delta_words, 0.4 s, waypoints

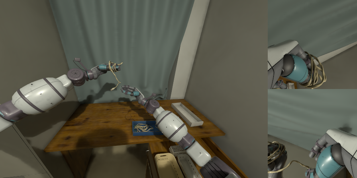R -77 284 625, -92 -35 -19, -17 -7 98, 34, tips 21 31 153, 30 85 155, 6 85 154. L -110 110 612, 99 -9 -5, -5 0 -100, 0, tips 22 -51 155, 31 -63 155, 6 -58 153. Base. Head 0 24. Camera 769, 0 41 91, 100 0 0

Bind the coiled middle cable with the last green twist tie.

R left 53 up 22 near 6 cw 1 tipleft 3 close 1t500500500i500500500m500500500 L right 0 open 1t501478492i499512495m500503498 B500500500 E500500
